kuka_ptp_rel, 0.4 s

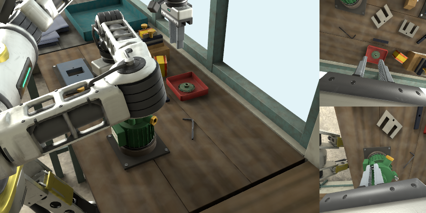R joints 100 -11 -90 93 -80 87 -17, 290 137 158, 0 0 -100, 87 50 0, 9. L joints 123 53 -119 88 109 -89 49, 476 322 216, 0 0 -100, -32 95 0, 34. Torso joints 373. Base. Camera 326 -605 679, 8 79 -60, 99 -12 -3

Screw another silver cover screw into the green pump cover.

R: PTP_REL {A1 3.81, A2 -0.25, A3 -2.93, A4 -0.34, A5 3.75, A6 -3.68, A7 50.07}
R: GRIP(0.0)
L: PTP_REL {A1 0.03, A2 -0.04, A3 0.02, A4 -0.13, A5 0.06, A6 -0.09, A7 -0.08}
SET_torso({t1 -0.8})
